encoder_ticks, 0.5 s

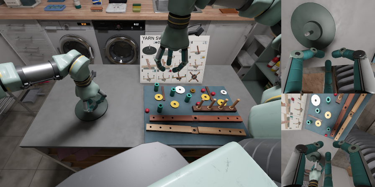R joints 113 57 -96 116 -114 119 50, 419 -289 309, 0 0 -100, -85 52 0, 30, tips 0 -23 147, 20 12 146, -20 12 146. L joints 89 13 -104 84 -116 90 -45, 522 21 105, 0 0 -100, 0 -100 0, 22, tips 0 19 133, 16 -9 132, -16 -9 132. Torso joints 447. Base. Head -24 50. Camera 97 -33 628, 59 -26 -77, -40 -92 0
3336,2699,955,3365,757,3403,2615,30,0,-23,147,20,12,146,-20,12,146,3066,2192,864,3006,728,3077,1534,22,0,19,133,16,-9,132,-16,-9,132,447,0,0,2048,1779,2616

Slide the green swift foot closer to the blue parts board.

3336,2699,955,3365,757,3403,2615,30,0,-23,147,20,12,146,-20,12,146,3074,2181,864,2895,765,3083,1431,22,0,19,133,17,-9,132,-17,-9,132,447,0,0,2048,1779,2616
